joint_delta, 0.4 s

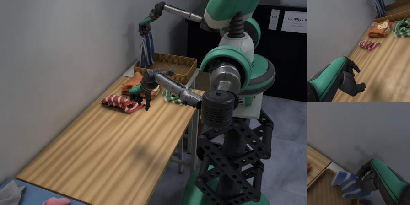R joints 81 53 -58 52 73 -64 -4, 655 -484 245, 0 1 -100, 100 -3 0, 0, tips 13 44 122, 19 60 125, 5 59 125, -13 55 122, -27 56 109. L joints 64 103 -59 140 88 -49 11, 365 262 232, 0 0 -100, -86 51 0, 22, tips 15 -21 124, 15 -72 126, 6 -44 74, -10 -40 66, -22 -39 60. Torso joints 279. Base. Camera -95 1291 978, 31 -78 -55, -94 -35 -3

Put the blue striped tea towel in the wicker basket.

R427566506606508536547500t507526486i501481492m500491496r500499499l500500500 L500500500500500500500501t500500500i500500500m500500500r500500500l500500500 B500500500
